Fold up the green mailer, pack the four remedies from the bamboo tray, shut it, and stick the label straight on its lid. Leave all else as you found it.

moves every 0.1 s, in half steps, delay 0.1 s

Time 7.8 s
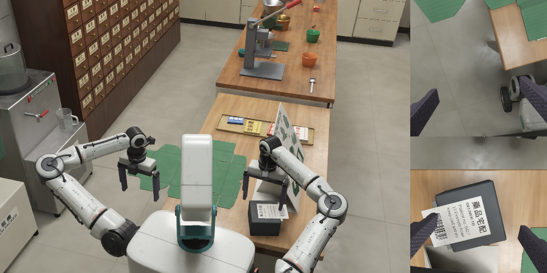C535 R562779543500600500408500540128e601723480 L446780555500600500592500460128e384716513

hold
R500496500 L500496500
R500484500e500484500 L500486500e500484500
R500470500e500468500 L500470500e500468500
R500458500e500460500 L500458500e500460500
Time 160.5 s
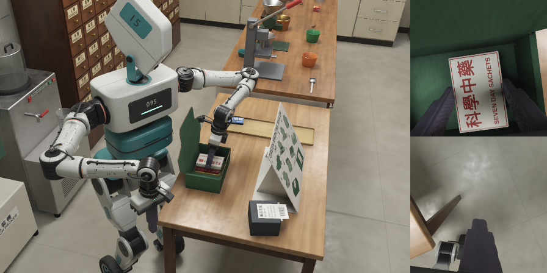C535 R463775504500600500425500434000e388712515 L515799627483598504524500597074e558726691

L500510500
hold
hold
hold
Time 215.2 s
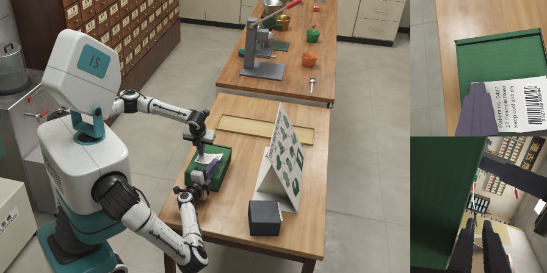C535 R520781605546497589484401505013e497774471 L505787630510591540596502472000e430723632

R492500486 L504490485
R500500500 L536488478
L562494477
L550510483
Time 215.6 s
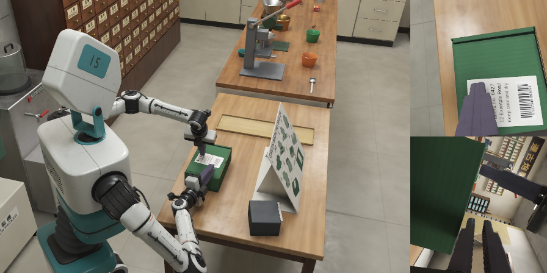C535 R516781598546497589484401505013e495774465 L510785627509591539596503472000e436722626

L521522495
L503518500
L501514502
hold
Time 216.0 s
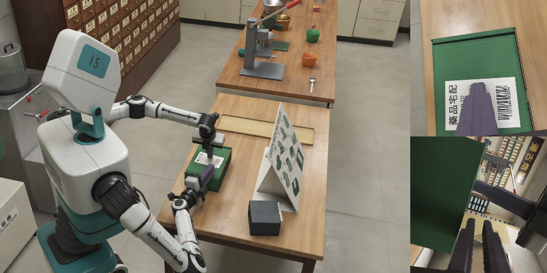C535 R516781598546497589484401505013e495774465 L515787625509591540596502472000e438723623

L501512502
L501500502
L509490499
L536486491
L559494482
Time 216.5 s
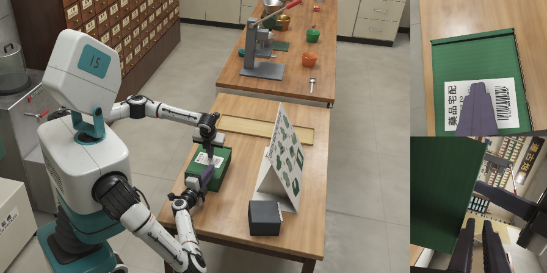C535 R517782598546497589484401505013e495774465 L516786625509591540596503472000e439723622

L545510484
R500500500 L518522494
L504518502
L501512502
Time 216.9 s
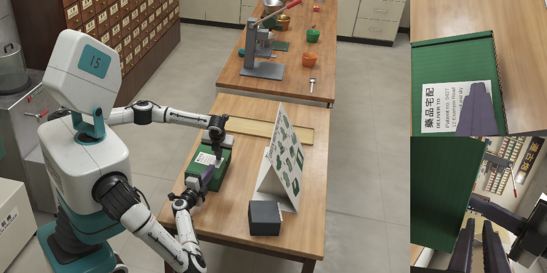C535 R516781598546497589484401505013e495774465 L524788623509591540596503472000e445723611

L501514502
hold
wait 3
R504504502
hold
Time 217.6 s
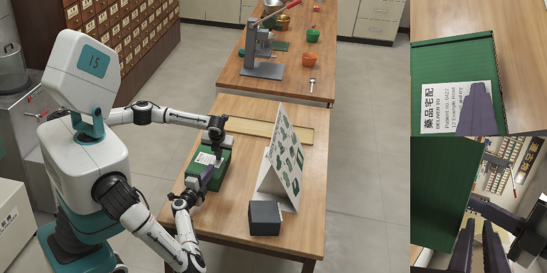C535 R516781598546497589484401505013e495774465 L524788623509591540596503472000e445723611

R501502502
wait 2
L496496498500502500500
L486482498500504500500e487486527
L459476508e470484557
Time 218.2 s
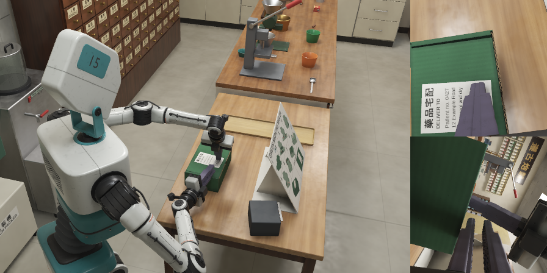C535 R517782598546497589484401505013e495774465 L524787622509591540596503471000e444722614

L431484518e447490581
L420496526498500501500
L422506525
L449518515
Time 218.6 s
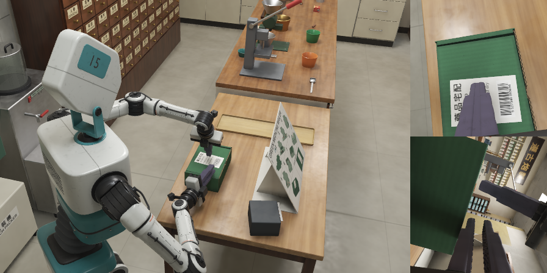C535 R517782598546497589484401505013e495774465 L509784627511591540595502470000e432722631

L480526507
L496522501
L500514500
hold
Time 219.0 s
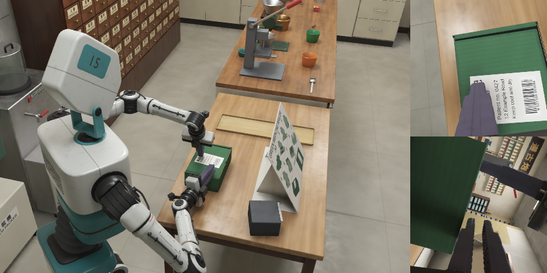C535 R517781598546497589484401505013e495774465 L505787628510591540595502470000e430723632

hold
hold
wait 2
R501470484500500500535 L491478504498500501514
R500438466500500500540e525466467 L479444513498500501540
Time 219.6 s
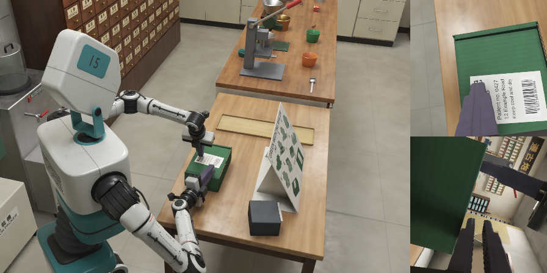C535 R517779597546497589484401505013e496773463 L504785628509591540595503470000e429723633

R500434446500500500540 L463428524499500498540
R497448438500500500540 L445438533500500500540
R499472461502502499540 L437446539500500500540e445472543
R501490487502502499540e494496492 L442452535500500500540e446472537
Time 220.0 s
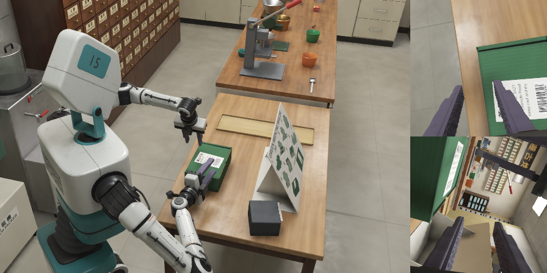C535 R516768586547497588484401505065e500765453 L493771635511591539595502470069e419716642

R500500500500500500524e502502499 L465472523501498502521
L488494507500498503500
hold
R500498500
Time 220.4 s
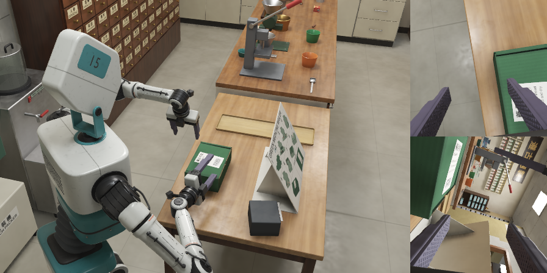C535 R516768586547497588484401505089e500765453 L489767638510591539596502471090e415714644

hold
L500500500
hold
hold
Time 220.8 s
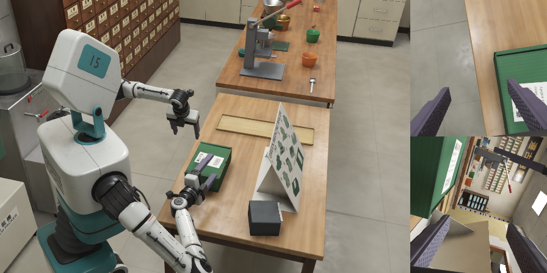C535 R516768586547497588484401505089e500765453 L488767638510591539596503471090e415714644

hold
hold
hold
hold
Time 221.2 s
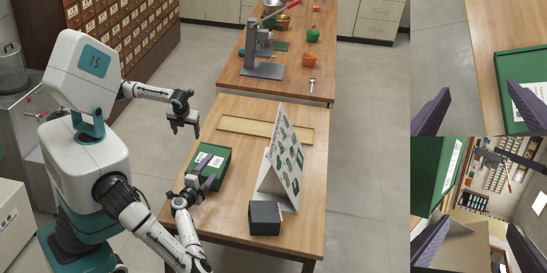C535 R516768586547497588484401505089e500765453 L488767638510591539596503471090e415714644

done
